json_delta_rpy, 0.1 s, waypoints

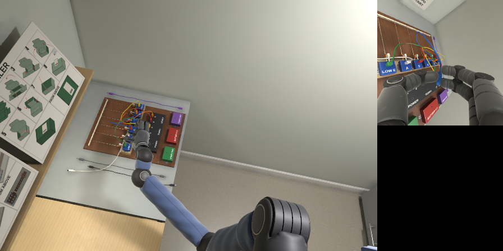R 626 -781 215, 33 -83 -46, -31 -55 78, 3, tips 0 -15 158, 15 10 160, -15 11 160. Base. Camera 391 41 1557, -1 -56 -83, -98 -16 12

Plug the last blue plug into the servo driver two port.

{"arm": {"position": {"x": -21.2, "y": -3.4, "z": -7.6}, "rotation": {"roll": -0.4, "pitch": -9.8, "yaw": -11.0}, "grip": 0.00, "thumb": {"thumb_x": 0.0, "thumb_y": 4.8, "thumb_z": -2.5}, "index": {"index_x": 0.0, "index_y": -3.4, "index_z": -1.7}, "middle": {"middle_x": 0.0, "middle_y": -4.6, "middle_z": -2.1}}, "base": {"forward": 0.1, "left": 0.6, "turn_left": 0.0}}
